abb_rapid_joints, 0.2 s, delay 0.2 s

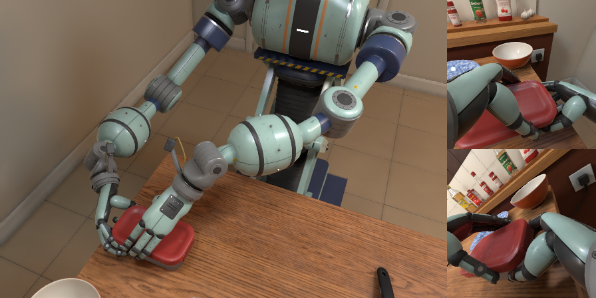R joints 48 23 -20 58 87 -51 21, 745 -175 26, 7 94 -33, 99 -10 -7, 70, tips 15 7 125, 24 91 125, 6 92 125, -10 43 56. L joints 83 -7 -78 38 65 -45 57, 746 -154 59, 2 -50 -86, -100 2 -3, 93, tips 17 5 125, 21 -103 124, 3 -102 126, -13 -102 122. Torso joints 296. Camera 1111 190 778, -65 -28 -71, -40 92 0
T_ROB_R: MoveAbsJ [48.0,22.9,-19.5,57.6,87.3,-51.2,20.8], vmax, fine, tool0;
T_ROB_R: g_MoveTo 69.6;
T_ROB_R: Set_thumb [14.5,6.9,124.6];
T_ROB_R: Set_index [24.2,91.3,125.3];
T_ROB_R: Set_middle [6.0,91.7,125.1];
T_ROB_R: Set_ring [-10.1,42.9,55.8];
T_ROB_L: MoveAbsJ [83.4,-7.1,-78.3,37.8,65.0,-45.0,57.2], vmax, fine, tool0;
T_ROB_L: g_MoveTo 92.7;
T_ROB_L: Set_thumb [16.5,5.1,124.8];
T_ROB_L: Set_index [21.0,-103.3,124.4];
T_ROB_L: Set_middle [3.2,-101.8,125.5];
T_ROB_L: Set_ring [-12.8,-101.7,121.8];
Set_torso [295.6];

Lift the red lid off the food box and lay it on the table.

T_ROB_R: MoveAbsJ [47.8,22.5,-19.3,56.9,87.5,-51.0,19.8], vmax, fine, tool0;
T_ROB_R: g_MoveTo 54.7;
T_ROB_R: Set_thumb [20.7,66.5,103.4];
T_ROB_R: Set_index [21.8,57.3,121.3];
T_ROB_R: Set_middle [5.3,59.7,118.1];
T_ROB_R: Set_ring [-10.1,42.6,56.2];
T_ROB_L: MoveAbsJ [85.5,-7.1,-82.8,37.4,69.4,-43.8,58.1], vmax, fine, tool0;
T_ROB_L: g_MoveTo 77.7;
T_ROB_L: Set_thumb [16.5,-52.7,118.9];
T_ROB_L: Set_index [20.0,-69.7,127.3];
T_ROB_L: Set_middle [4.4,-80.4,125.2];
T_ROB_L: Set_ring [-12.5,-92.2,123.7];
